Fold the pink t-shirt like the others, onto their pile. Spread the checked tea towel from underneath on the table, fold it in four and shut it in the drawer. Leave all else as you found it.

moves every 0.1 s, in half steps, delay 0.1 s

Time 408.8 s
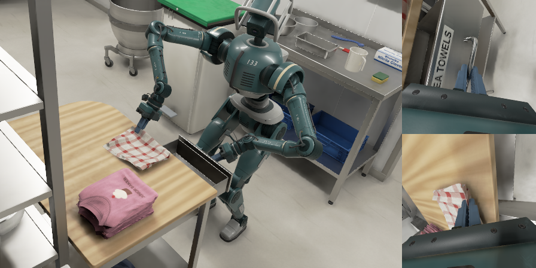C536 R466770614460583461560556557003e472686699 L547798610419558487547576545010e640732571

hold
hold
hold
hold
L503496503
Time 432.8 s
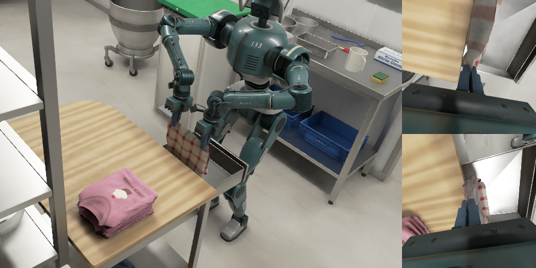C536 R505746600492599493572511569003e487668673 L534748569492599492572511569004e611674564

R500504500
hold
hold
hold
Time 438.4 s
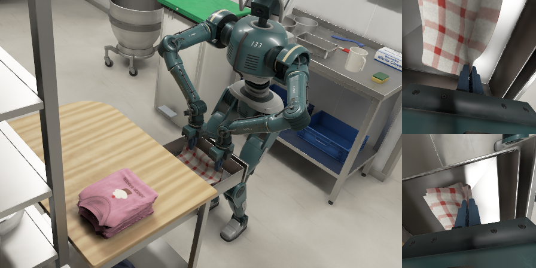C536 R529791624500600500572500569003e489690670 L557791591500600499572500569004e614694565

R519530516 L516526515
R516530515e506530500 L516526513
R513526512e502530506 L513520512
R507518508e499526509 L507514508
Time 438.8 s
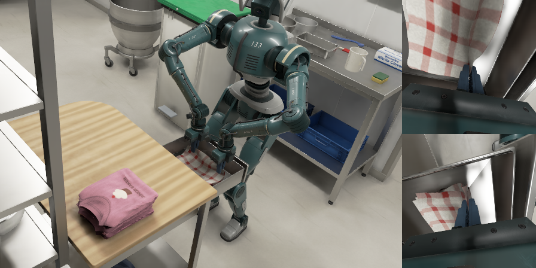C536 R532797627500600500572500569003e490696670 L560796594500600500572500569004e615697565

Re500516504 L504508505
R501504502
hold
R500500500
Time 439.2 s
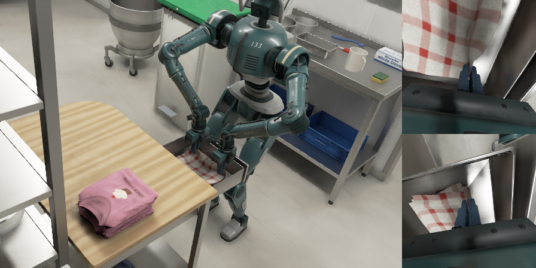C536 R533798628500600500572500569003e490698671 L561797595500600500572500569004e615698565

hold
R500502500 L500502500
R501504502 L500504500
R503506501 L503506501
R503508501 L503508503
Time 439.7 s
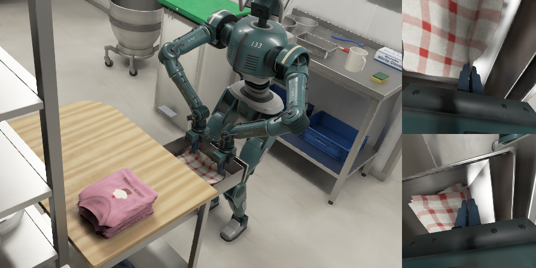C536 R533799628500600500572500569003e490698671 L561798595500600500572500569004e615698565

R501508502 L503508503
R500506500 L501506502
R500502500
hold
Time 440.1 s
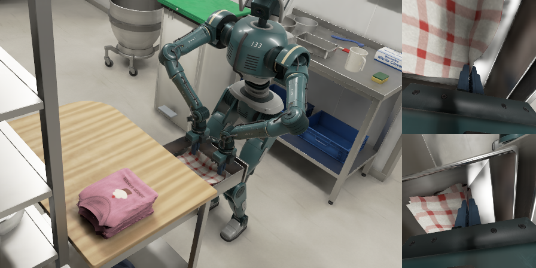C536 R533800628500600500572500569003e491699670 L561799595500600500572500569004e614699566

hold
hold
R503500501500500500510 L503500501500500500510
R503500503500500500516 L504500505500500500517
R507500506 L507500506
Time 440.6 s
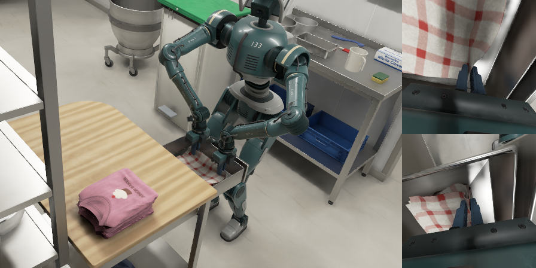C536 R534800628500600500572500569018e491699670 L562799596500600500572501569017e615699566

R507500506 L509500507500500500505
R507500506 L509500507
R506500504 L509500507
R504498505 L509498507
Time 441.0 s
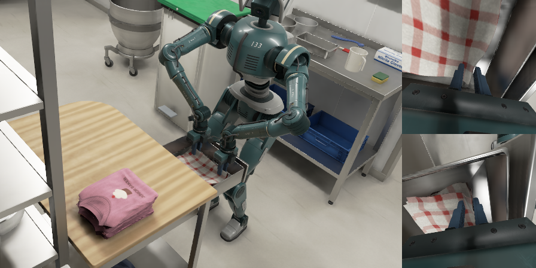C536 R535800629500600500572500569019e491699670 L563799597500600500572501569022e616699566

R503496503 L509498507
R501496502 L507498506
L504498505
hold
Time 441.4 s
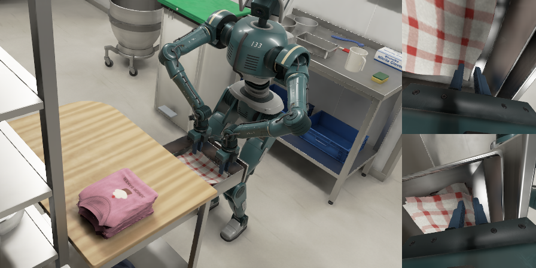C536 R535799630500600500572500569019e491699671 L565798598500600500572501569022e617699566

R500500500 L501500502
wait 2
R500490500 L500490500
R500478500 L500478500
R500464500 L500464500e506474493
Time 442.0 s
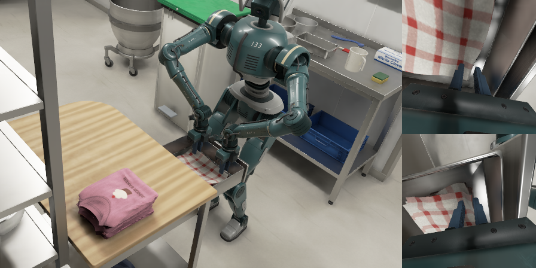C536 R535798630500600500572500569019e490697671 L565797599500600500572501569022e617698565

R503454501500500500503 L501454502
R500448500 L503450501
R501448502500500500507 L503450501500500500496
R497450503 L503454501501500502500
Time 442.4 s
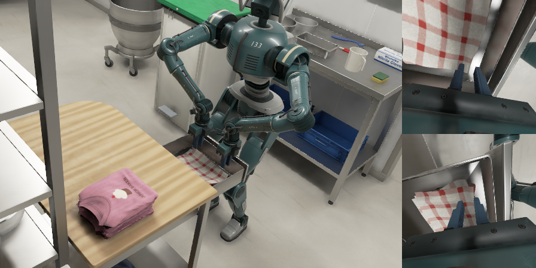C536 R535788630500600500572500569026e487691672 L566788599500600500572501569022e620692564

R493450505499500503507e489462506 L503456501501500504497
R488452507e488460509 L505456502503500507500
R486454508497500503503e489462511 L505460502504500509500
R488462507 L504470500503500507500
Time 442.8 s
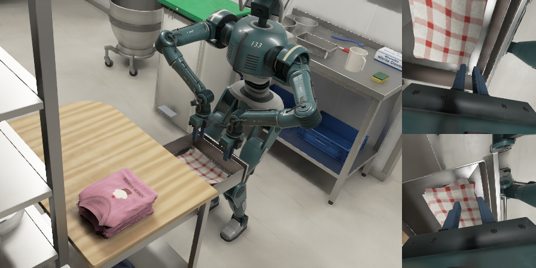C536 R534778631499600499572502569040e485683674 L566778599495600501572503570015e627688563

R491472505499500503500 L502478499502500506500
R495488504 L502490499
hold
hold
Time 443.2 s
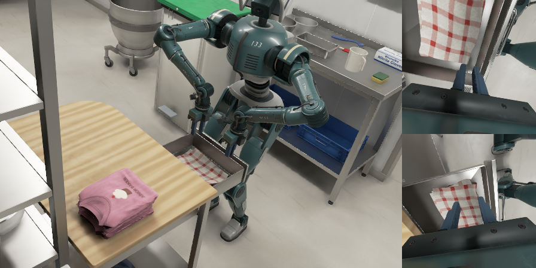C536 R532773632497600498572504569040e483680675 L567774599492600502572504570015e630686563

hold
R491494510498500501504 L512500508503502501496
R481484522498500501513 L525500516504502505493
R471476537498500501500 L539502524504500509500
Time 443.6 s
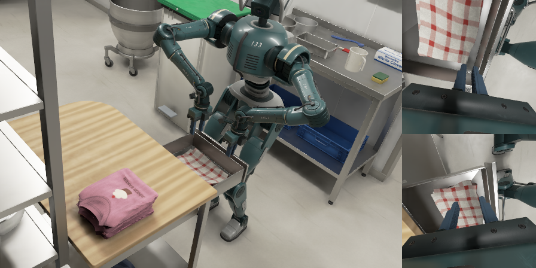C536 R530772634497600497572504569052e482678678 L569774601491600504572504569006e633687564

R462472546499500503508 L547504529504500511494
R458474552497500503500 L547506529505500513500
R456476553497500503506e470468563 L539506524502500512500
R455480556497500503500e473470566 L532508522502500512500
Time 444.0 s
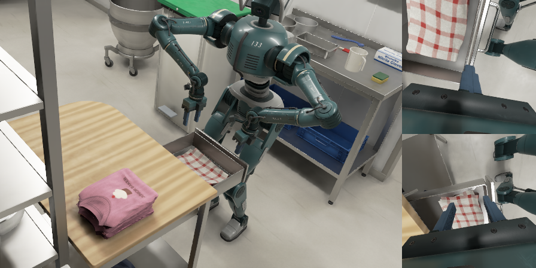C536 R522766645495600495572507569066e475672690 L579775606482598506572509569000e646688567

R453482556499500503506e474474572 L529512521500500513500
R455486556499500503500e476478573 L523516517499500513500
R455488556499500503505e479498581 L520522514498502511500
R455490556499500503500e478520596 L511526507496502512500
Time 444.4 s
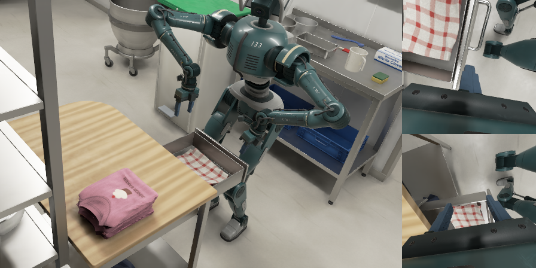C536 R512763656493600493572509569077e469669706 L584779610473596506571516568000e654690570

R455490556497500503505e483522603 L505532502493500515500
R453492558498500505500e490524609 L502544499488500519500e513532512
R455496556498500505503e498522603 L499550498486502520500
R464498546e505522586 L499546496486502518500
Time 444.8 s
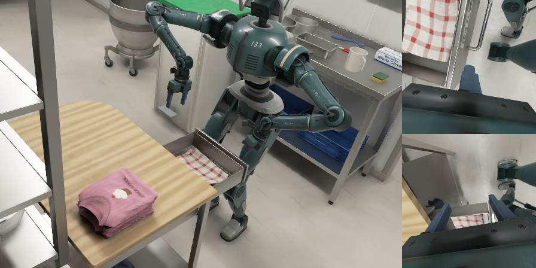C536 R502761668491599491572513569085e467674728 L584788610461592499569530566000e656696572

R471496532499500503500e508522566 L496536495489500515500
R486498518 L497520497495500508500
L497506499
hold
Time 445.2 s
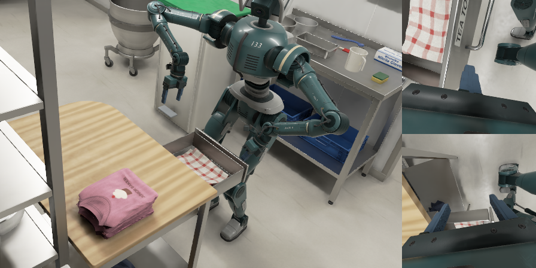C536 R498760673490599490572514569085e468677738 L584792610455589495567538564000e656700573

hold
L499500496499500503500
L495502493496500506500
L493504492494500507500
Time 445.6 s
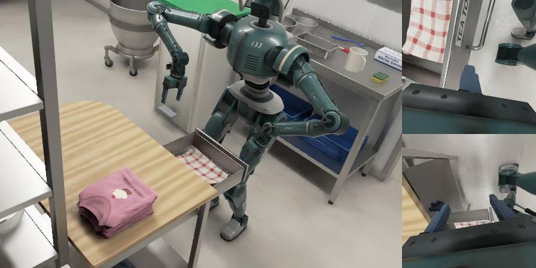C536 R498760673490599491572514568085e468677738 L583793609453588494566540564000e656700573

L488504492492500507500
L487504488491500510500
L487504488491500510500
L490504491494500507500
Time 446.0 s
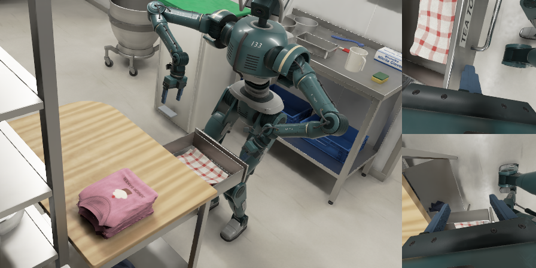C536 R498760673490599490572514568085e468677737 L581793607448584489563547561000e656702574

L492504490495500504500
L495504493497500503500
hold
hold
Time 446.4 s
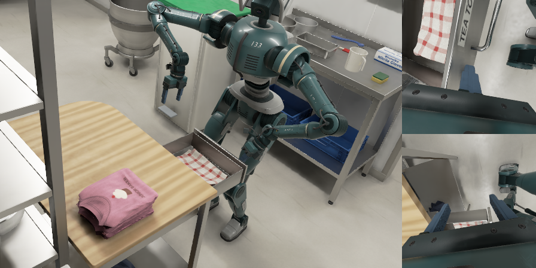C536 R498760673490599490572514568085e468677737 L580794606446583487562551560000e656703574

hold
L492500495496500501500
L484502487493500505500
L474502478491500510500
L470502473489498511500
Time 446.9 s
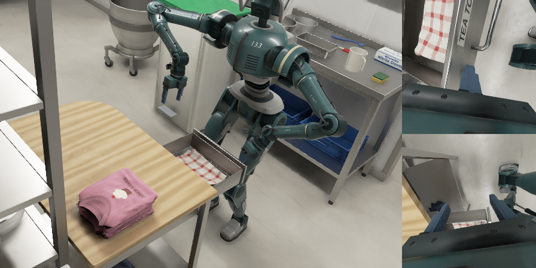C536 R498760673490599490572514568085e468677737 L578794604444581484561554558000e655704574

L470502471487498511500
L467502470487498511500
L470502471487500511500
L467502470489498511500
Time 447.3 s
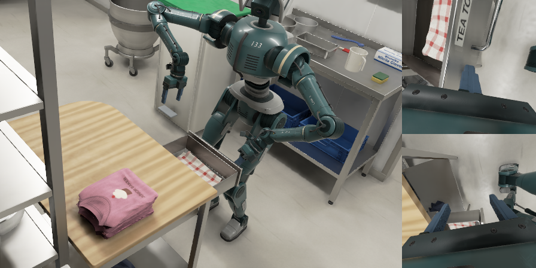C536 R498760673490599490572514568085e468677737 L572794598438574476555564554000e652707574

L470502471488498509500
L470502471488498509500
L470502471486498509500
L469502469486498509500e478512498
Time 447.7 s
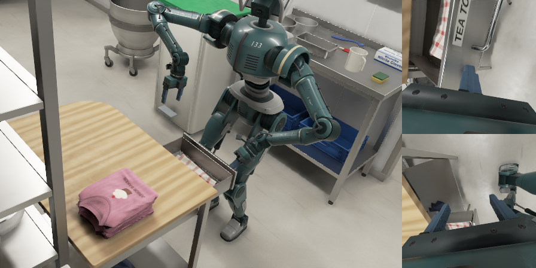C536 R498760673490599490572514568085e468677737 L566794592433568469550572548000e649711574

L470500471488498509500
L469500469488498509500
L469502469489496511500
L470502471486496509500
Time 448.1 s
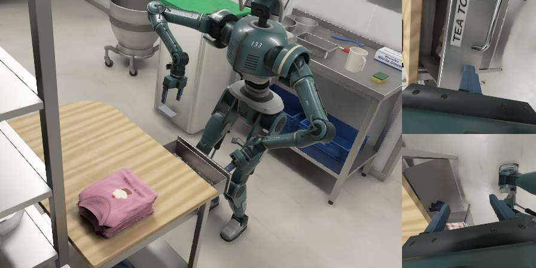C536 R498760673490599490572514568085e468677737 L559795586429560463544579542000e645714574

L470502471486496509500
L470500473488496509500
L470500471490496508500
L470500471489496506500
